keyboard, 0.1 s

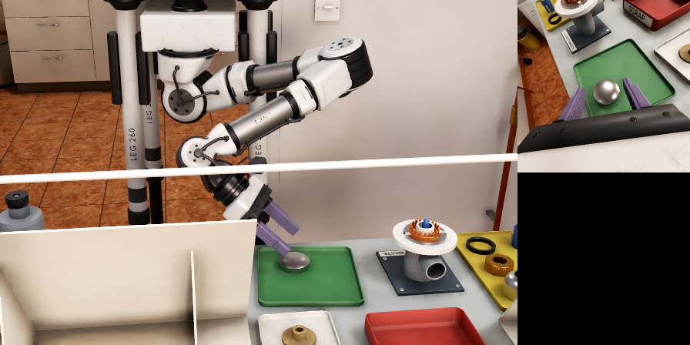R 54 602 1037, 74 64 -19, -25 0 -97, 67. Camera 663, 0 41 91, 100 0 0

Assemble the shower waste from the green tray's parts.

> d4 f14 s2
